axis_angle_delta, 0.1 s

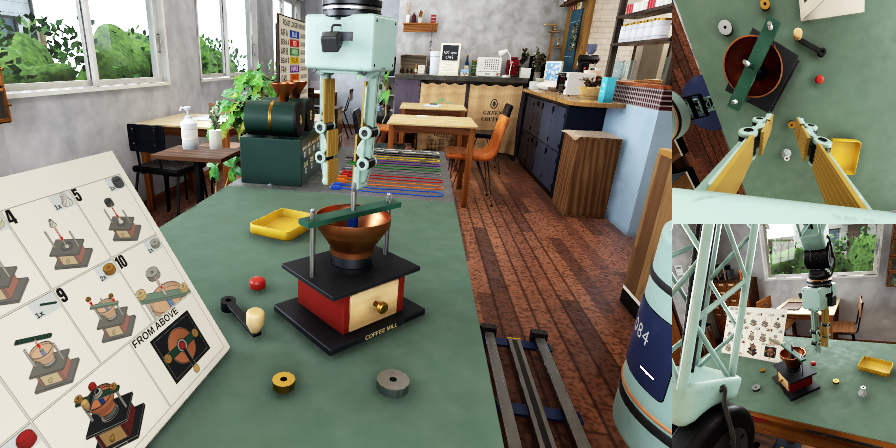R 625 -76 203, 1 -1 -100, 93 -35 2, 45. Camera 503 673 380, 17 -93 -34, -98 -19 2

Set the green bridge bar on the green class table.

position: -1.2 4.4 3.0; rotation: 0.08 0.12 -0.99 7.5; gripper: 4.2
